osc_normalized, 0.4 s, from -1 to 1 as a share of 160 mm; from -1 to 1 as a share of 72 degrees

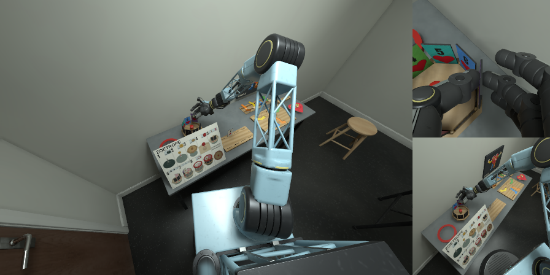R 801 174 159, 28 70 -66, 92 -39 -2, 0, tips 0 -12 176, 30 26 178, 0 9 177, -30 26 178. Camera 13 192 918, 59 -8 -81, -14 -99 0

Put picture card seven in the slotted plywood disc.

[-0.011, 0.024, -0.008, -0.007, 0.001, -0.007, 1.00, 0.000, 0.000, 0.000, 0.000, 0.000, 0.000, 0.000, 0.000, 0.000, 0.000, 0.000, 0.000]
